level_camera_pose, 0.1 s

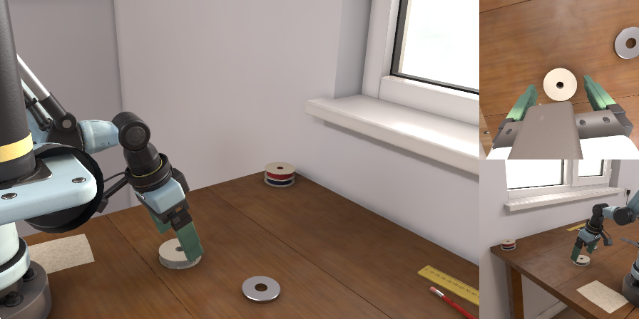R -98 422 682, 27 95 19, 57 0 -82, 94. Camera 462, 0 38 93, 100 -1 0
R475605420527595519557500418094

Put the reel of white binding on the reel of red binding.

R475609420
